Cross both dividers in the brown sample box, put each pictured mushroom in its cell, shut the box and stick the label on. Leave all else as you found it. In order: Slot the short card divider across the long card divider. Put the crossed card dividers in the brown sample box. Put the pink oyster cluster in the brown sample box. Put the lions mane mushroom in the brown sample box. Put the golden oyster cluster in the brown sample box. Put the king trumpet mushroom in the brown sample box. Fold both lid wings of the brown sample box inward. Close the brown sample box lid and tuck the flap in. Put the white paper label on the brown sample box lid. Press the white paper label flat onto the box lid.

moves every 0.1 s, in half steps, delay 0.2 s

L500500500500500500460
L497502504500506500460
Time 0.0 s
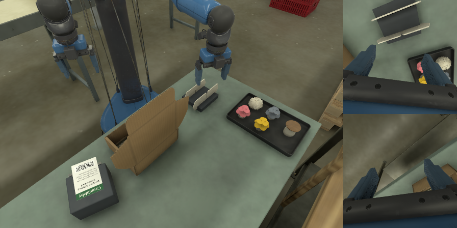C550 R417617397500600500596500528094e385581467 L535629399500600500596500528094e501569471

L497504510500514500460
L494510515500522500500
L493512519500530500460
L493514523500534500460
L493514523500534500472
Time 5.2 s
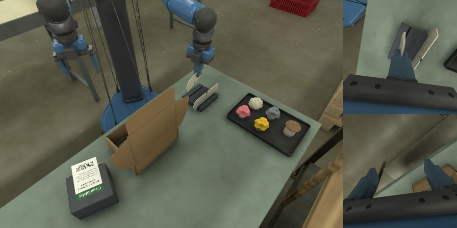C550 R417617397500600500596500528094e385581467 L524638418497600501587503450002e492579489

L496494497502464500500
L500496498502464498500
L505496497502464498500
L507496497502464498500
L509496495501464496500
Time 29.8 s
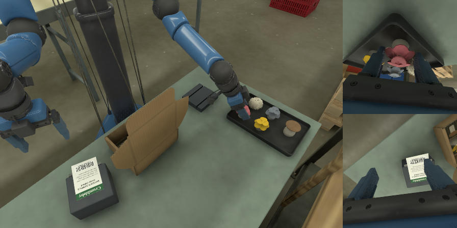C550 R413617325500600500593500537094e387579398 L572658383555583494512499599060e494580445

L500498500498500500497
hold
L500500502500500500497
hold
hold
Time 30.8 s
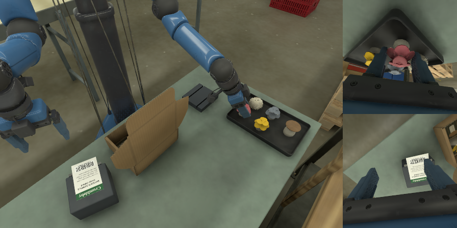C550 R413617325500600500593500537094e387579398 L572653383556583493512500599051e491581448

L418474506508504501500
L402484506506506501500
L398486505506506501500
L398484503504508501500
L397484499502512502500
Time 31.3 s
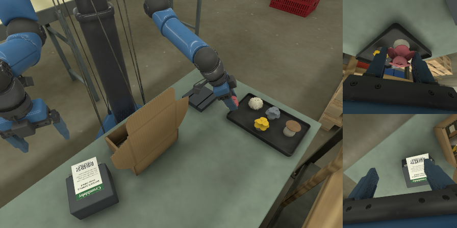C550 R413617325500600500593500537094e387579398 L555645384555584495515496599050e483583455

L398484495501514504500
L398484493499516504500
L396486491497518504500
L397484487498518502500
L400482481498520500500
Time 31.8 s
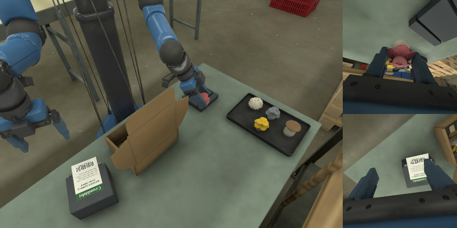C550 R413617325500600500593500537094e387579398 L526640384553585491526494596050e478583467

L398482477500524500500
L399484471500528498500
L403486461501530496500
L406496454500532498500
L409508446496534501500
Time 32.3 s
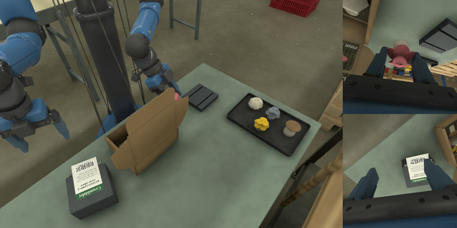C550 R413617325500600500593500537094e387579398 L498635378550584479546495589050e479583470

L423516446493530505500
L442520455493522505500
L466514471495514505500
L486506488
hold
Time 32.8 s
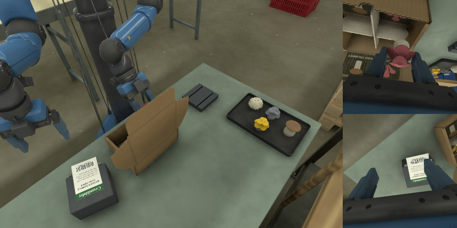C550 R413617325500600500593500537094e387579398 L476638365542583463569498573050e477583462

L500500500
hold
L500508500
L498524498
L498536498498500500500
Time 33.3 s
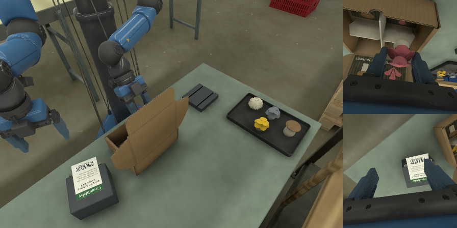C550 R413617325500600500593500537094e387579398 L475638364540583462570500572050e477583462

L500542500
L500546502
L500546500
L500542500
L500536500
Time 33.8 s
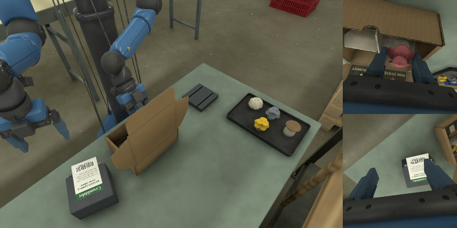C550 R413617325500600500593500537094e387579398 L475648364540583461570500572050e477583461

L500528500
L500520502
L500512502
hold
hold
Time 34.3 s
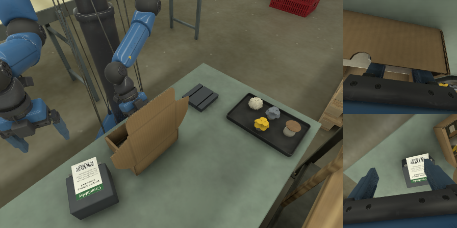C550 R413617325500600500593500537094e387579398 L475658364540583461570500572050e476583458

L500500500
hold
L500500500500500500510
hold
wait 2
L500484502
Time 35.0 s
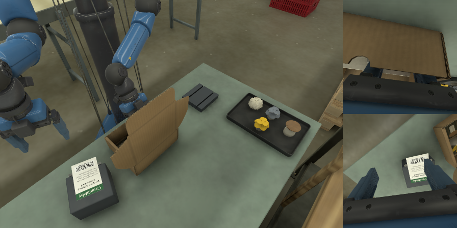C550 R413617325500600500593500537094e387579398 L475658364540583461570500572060e476583458

L500460502
L500438500
L500426500
L515432508
L541450522500496500500
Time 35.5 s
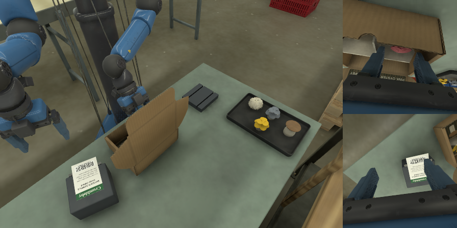C550 R413617325500600500593500537094e387579398 L475646364540583461570500572060e477583461

L568470534500492500500
L586490545500490500500
L596502548500490500500
L599506545498488500500
L599510539498486500500
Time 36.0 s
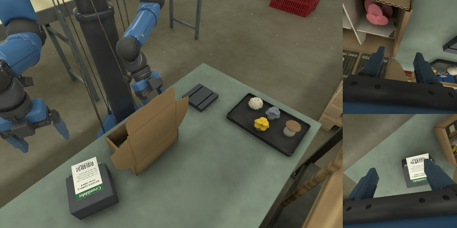C550 R413617325500600500593500537094e387579398 L491639372541583463566501575060e479583471

L603512531498484502500
L604514523495484503500
L606516522495482503500
L606516520495482503500
L607514518497482504500
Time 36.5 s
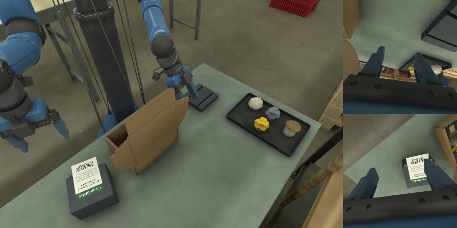C550 R413617325500600500593500537094e387579398 L522643382544584467553505585060e475582477

L606510522497482504500
L605506526498482502500
L607504526500482500500
L607502528502482500500
L607502530505484497500
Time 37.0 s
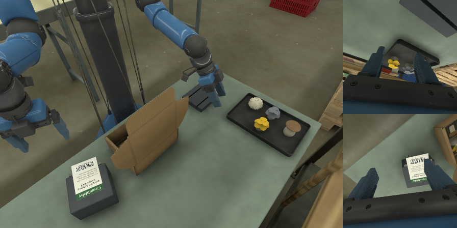C550 R413617325500600500593500537094e387579398 L551645388546584473538508592060e476583467

L605502530507484493500
L593502526509486493500
L574500519509490493500
L547500511505494495500
L519498505503496496500
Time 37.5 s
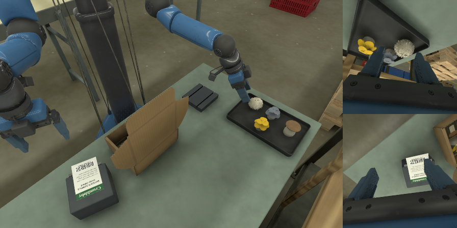C550 R413617325500600500593500537094e387579398 L575646395552584483527502596060e485583459

hold
hold
hold
L507508497500492500511
L513518496500484500500
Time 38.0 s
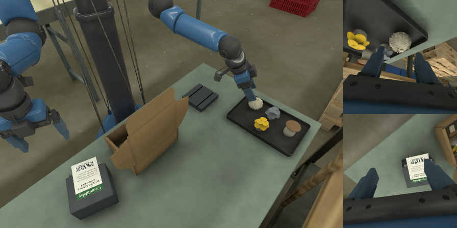C550 R413617325500600500593500537094e387579398 L579646396554583486524500597060e488582456

L517522494500484500500
L517524496500486500500
L517524496
L514522498
L514522498
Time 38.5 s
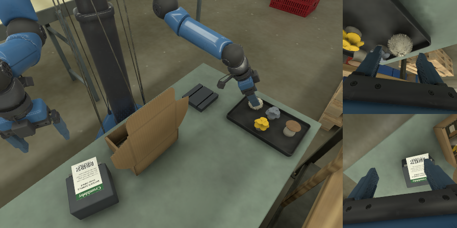C550 R413617325500600500593500537094e387579398 L583651395556583493512500599071e493581452

L514522498
L514520500
L512518498
L506510499
L502502500
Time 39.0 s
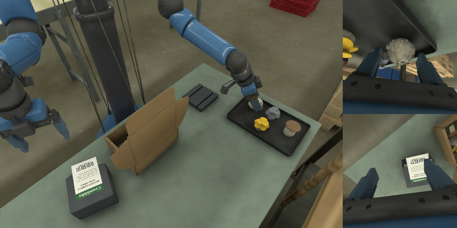C550 R413617325500600500593500537094e387579398 L587657395556583493512500599071e498580448

hold
hold
L500498500500498500497
L500500500
L500500500500500500500
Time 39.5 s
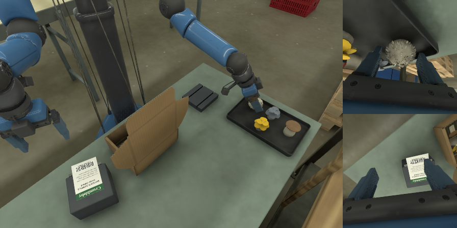C550 R413617325500600500593500537094e387579398 L588658395556583493512500599071e499579447

L500500500500500500497
hold
L498498500500500500497
hold
L500500500500500500497
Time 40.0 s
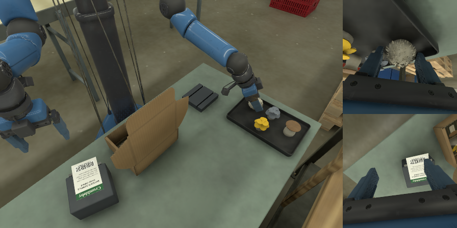C550 R413617325500600500593500537094e387579398 L588658395556583494512500599062e499579447

hold
L500500500500500500497
hold
hold
L500486500500500500497
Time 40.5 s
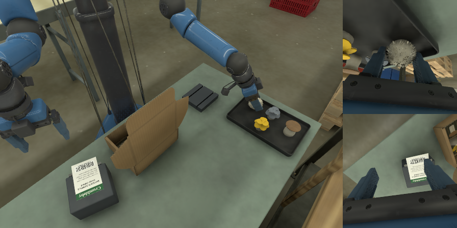C550 R413617325500600500593500537094e387579398 L588658394556583494512500599057e499579447

L500464500
L488448500500504502500
L468448499499508504500
L442456496501512506497
L414464491501516510496
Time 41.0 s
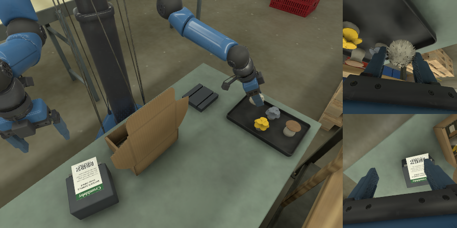C550 R413617325500600500593500537094e387579398 L586650394554584492514500599055e496580449

L398470491501520510508
L396472491501520508500
L396472491503520505508
L399472489504518501500
L399472489503516494500
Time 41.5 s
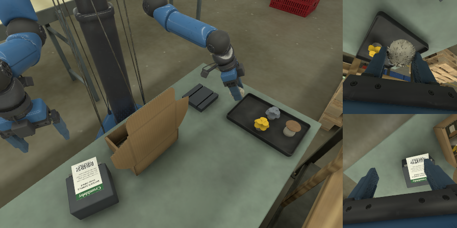C550 R413617325500600500593500537094e387579398 L561641392546587485530501595053e483583460

L399472489501514490500
L401470485501514492500
L404466480501516494500
L405462472500518498500
L406458464497520506500
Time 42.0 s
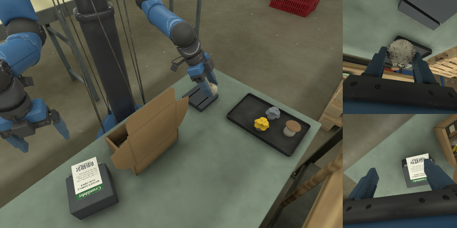C550 R413617325500600500593500537094e387579398 L533632389549585480544496590054e474583473

L412454455495522509500
L414452449494524511500
L415452443497522510500
L416454441497518506500
L418458441496514499500
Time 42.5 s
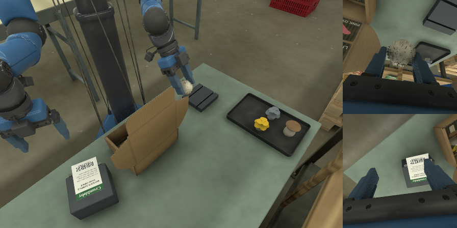C550 R413617325500600500593500537094e387579398 L508620378539586468561502579054e477583475

L418462441495510493500
L427468449495508491500
L443476459497506492500
L465486475499502494500
L487494492
